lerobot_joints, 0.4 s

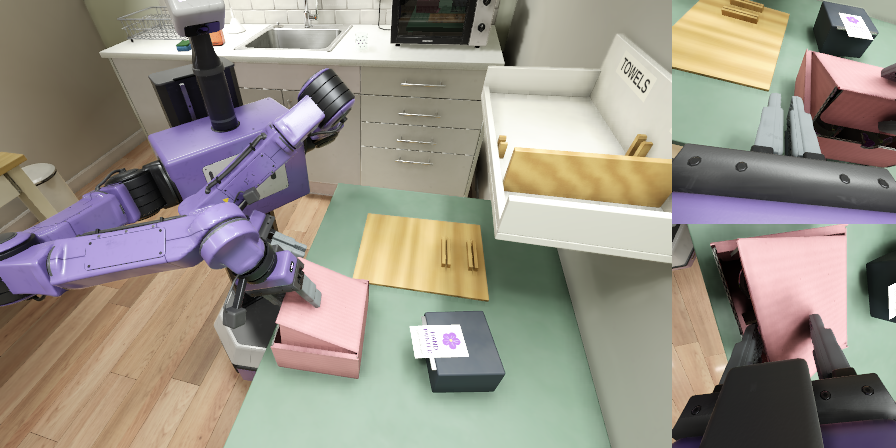R joints 112 45 84 106 -43 -86 -51, 493 -75 904, 13 38 -92, 66 66 36, 53. L joints 131 -15 72 104 33 150 88, 381 -14 892, 62 64 -45, 72 -69 2, 10. Torso joints 558. Base. Camera 838 -204 1418, -62 39 -68, 58 82 -6
{"right_j1.pos": 112.0, "right_j2.pos": 45.0, "right_j3.pos": 84.5, "right_j4.pos": 105.9, "right_j5.pos": -43.3, "right_j6.pos": -85.8, "right_j7.pos": -51.2, "right_grip.pos": 56, "left_j1.pos": 130.9, "left_j2.pos": -14.5, "left_j3.pos": 72.4, "left_j4.pos": 103.9, "left_j5.pos": 33.3, "left_j6.pos": 150.3, "left_j7.pos": 88.2, "left_grip.pos": 10, "t1.pos": 557.7, "forward.pos": 0.0, "left.pos": 0.0, "turn_left.pos": 0.0}

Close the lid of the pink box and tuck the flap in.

{"right_j1.pos": 115.5, "right_j2.pos": 37.0, "right_j3.pos": 80.8, "right_j4.pos": 96.8, "right_j5.pos": -31.7, "right_j6.pos": -98.1, "right_j7.pos": -47.1, "right_grip.pos": 55, "left_j1.pos": 130.8, "left_j2.pos": -14.5, "left_j3.pos": 72.3, "left_j4.pos": 103.9, "left_j5.pos": 33.2, "left_j6.pos": 150.2, "left_j7.pos": 88.2, "left_grip.pos": 10, "t1.pos": 557.7, "forward.pos": 0.0, "left.pos": 0.0, "turn_left.pos": 0.0}
